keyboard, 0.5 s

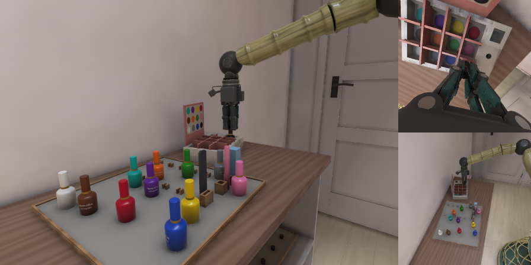R 119 151 826, 0 100 0, 45 0 89, 12. Camera 256, -1 21 98, 100 3 0

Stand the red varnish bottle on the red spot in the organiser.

> z14
